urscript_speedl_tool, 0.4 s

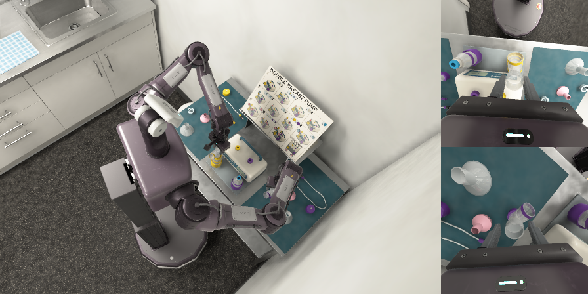R 385 1465 481, 0 100 0, -98 0 19, 60. L 87 1366 656, 1 100 0, -67 0 75, 37. Base. Camera 1553, 6 90 44, 100 -7 0

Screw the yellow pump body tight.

speedl(in_tool([-0.001, -0.001, 0.001, 0.00, 0.00, 0.00]), a=5) # right
rq_move(117) # right
speedl(in_tool([-0.002, -0.002, -0.025, 0.00, 0.00, 0.00]), a=5) # left
rq_move(189) # left
set_base([0.000, 0.000, 0.000])
